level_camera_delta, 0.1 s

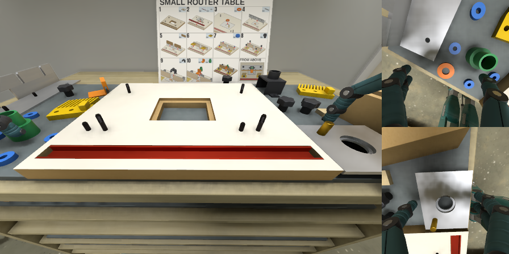R 273 136 144, -1 100 0, 0 0 -100, 110, tips 0 -64 145, 12 63 147, -12 63 147. L -360 131 126, 0 100 0, 87 0 49, 126, tips 0 75 146, 12 -73 147, -12 -73 147. Base. Head 0 38. Camera 179, 0 62 79, 100 0 0

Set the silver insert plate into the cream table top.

R500506500500500500501t500500500i500500500m500500500 L500500500t500500500i500500500m500500500 B500500500
